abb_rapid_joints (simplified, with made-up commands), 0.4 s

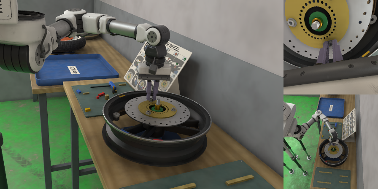R joints -61 96 86 120 83 90 47, 660 8 142, 0 0 -100, -96 28 0, 11. Torso joints 646. Base. Camera 249 -801 541, 38 83 -40, 92 -38 8
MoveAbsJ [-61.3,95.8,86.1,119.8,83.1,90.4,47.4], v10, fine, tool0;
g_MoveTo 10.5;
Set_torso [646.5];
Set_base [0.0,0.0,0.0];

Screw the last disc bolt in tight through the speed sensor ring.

MoveAbsJ [-61.0,93.9,85.2,119.5,84.2,92.2,99.4], v20, fine, tool0;
g_MoveTo 0.0;
